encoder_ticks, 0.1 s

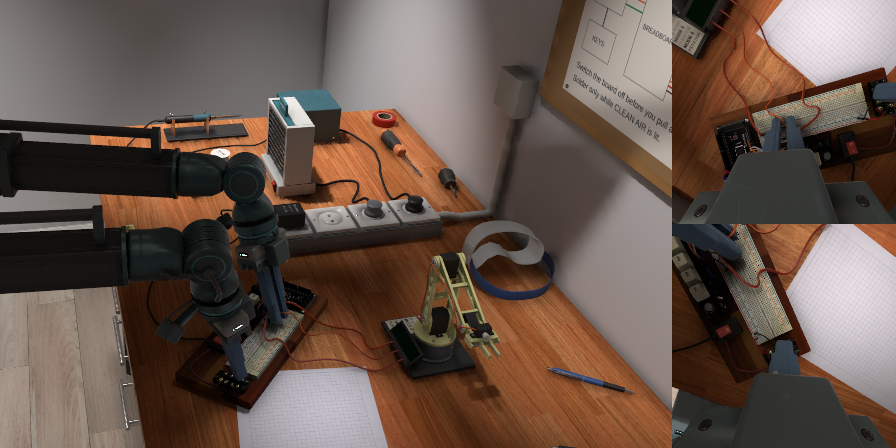R joints 6 148 152 5 -78 -24, 797 -231 796, 21 6 -98, 30 -95 0, 0. L joints -17 212 212 10 -75 -38, 888 -124 802, 20 -24 -95, -80 -60 -2, 7. Torso joints 539. Camera 584 -1073 1619, 32 78 -54, 94 -32 9
2119,148,152,2106,1158,1771,0,1858,212,212,2166,1197,1612,7,539

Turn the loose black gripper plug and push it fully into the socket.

2119,148,153,2106,1156,1771,2,1856,214,214,2160,1187,1616,0,538
